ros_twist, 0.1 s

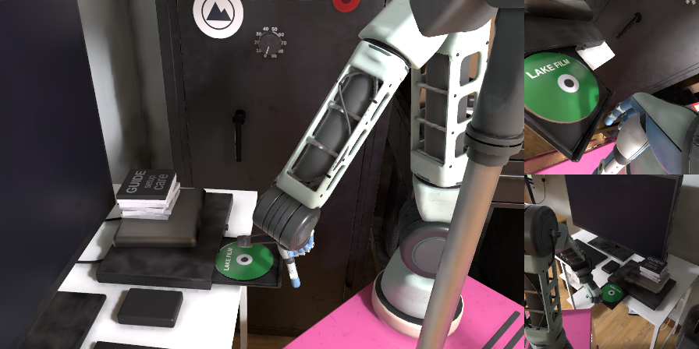R 409 178 22, -10 -9 -99, 70 -71 -1, 46, tips 4 -13 101, 18 54 105, 5 36 62, -9 34 56, -18 33 50. Camera -47 646 600, 66 -56 -50, -65 -76 1

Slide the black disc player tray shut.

twist: {linear: {x: 0.020, y: 0.017, z: 0.001}, angular: {x: 0.00, y: 0.00, z: 0.00}}
gripper: {position: 0.046}
thumb: {thumb_x: 0.000, thumb_y: 0.000, thumb_z: 0.000}
index: {index_x: 0.000, index_y: 0.000, index_z: 0.000}
middle: {middle_x: 0.000, middle_y: 0.000, middle_z: 0.000}
ring: {ring_x: 0.000, ring_y: 0.000, ring_z: 0.000}
little: {little_x: 0.000, little_y: 0.000, little_z: 0.000}
